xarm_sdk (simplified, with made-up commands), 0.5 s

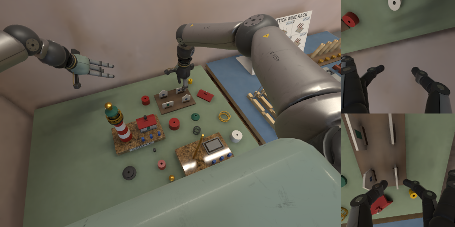R 677 -301 878, 8 0 -100, 100 0 8, 34, tips 0 -33 145, 23 103 129, 0 19 147, -23 103 129. L 763 116 1031, 51 -24 -83, 39 92 -2, 61, tips 0 40 145, 23 -98 133, 0 -39 147, -23 -96 135. Base. Head -21 57. Camera 122 -25 1531, 50 -19 -84, -36 -93 0
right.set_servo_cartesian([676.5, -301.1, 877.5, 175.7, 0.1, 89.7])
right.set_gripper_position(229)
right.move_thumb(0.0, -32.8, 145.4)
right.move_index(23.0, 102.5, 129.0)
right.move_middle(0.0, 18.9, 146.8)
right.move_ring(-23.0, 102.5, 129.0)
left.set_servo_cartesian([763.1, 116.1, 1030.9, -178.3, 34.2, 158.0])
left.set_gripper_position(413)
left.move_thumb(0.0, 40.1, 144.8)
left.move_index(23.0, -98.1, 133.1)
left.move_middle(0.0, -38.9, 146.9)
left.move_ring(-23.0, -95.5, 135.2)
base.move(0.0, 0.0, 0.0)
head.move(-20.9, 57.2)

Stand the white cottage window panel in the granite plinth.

right.set_servo_cartesian([674.7, -302.7, 848.2, 175.3, 0.2, 89.2])
right.set_gripper_position(101)
right.move_thumb(0.0, -20.6, 145.5)
right.move_index(23.0, 103.5, 129.0)
right.move_middle(0.0, 14.7, 146.8)
right.move_ring(-23.0, 103.5, 129.1)
left.set_servo_cartesian([762.9, 116.2, 1031.0, -178.3, 34.2, 158.0])
left.set_gripper_position(410)
left.move_thumb(0.0, 40.2, 145.1)
left.move_index(23.0, -101.8, 129.5)
left.move_middle(0.0, -38.8, 147.0)
left.move_ring(-23.0, -99.5, 131.6)
